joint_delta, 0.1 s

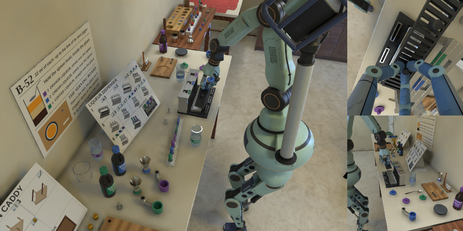R joints 30 5 131 23 32 -48, 331 -152 148, 19 7 -98, 98 -2 19, 6, tips 0 -10 146, 10 6 146, -11 6 146. Torso joints 288. Base. Camera 167 1099 1094, 19 -71 -68, -96 -27 0

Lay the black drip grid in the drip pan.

R563584458554473383505t500519488i476486482m524485482 B500500500
